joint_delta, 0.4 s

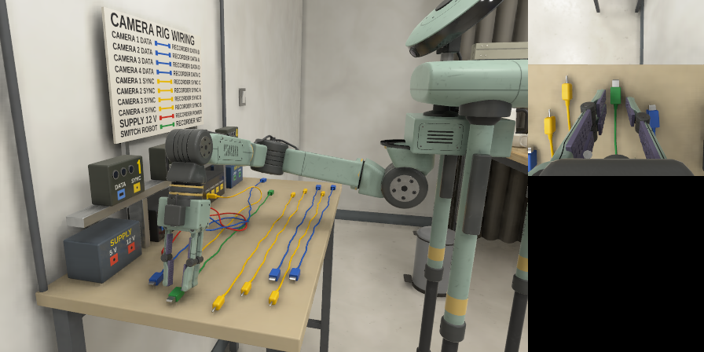R joints 4 98 -79 87 99 -86 -5, 652 426 34, 0 28 -96, 100 -1 0, 32. Torso joints 580. Base. Camera 336 999 381, 25 -94 -23, -97 -26 0

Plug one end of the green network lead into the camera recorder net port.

R501491495506491506501501 B500500500
